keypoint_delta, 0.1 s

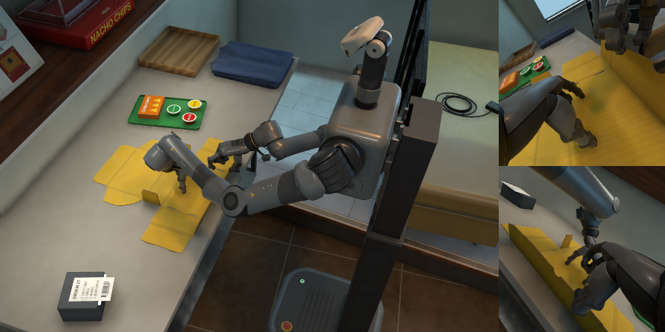R -69 1234 1237, -34 94 -8, -94 -35 -3, 30, tips 16 15 109, 27 79 110, 6 44 75, -13 40 67. L -186 1308 1251, 21 97 -8, -28 -2 -96, 53, tips 14 2 123, 28 -91 125, 6 -44 73, -13 -41 65. Base. Camera 2205, 2 70 71, 100 -2 0

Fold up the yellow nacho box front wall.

R522485520514502499504503496t501499500i500500500m500500499r500500499 L499521495507499504503498496t503498500i500498500m500500499r500500500 B500500500
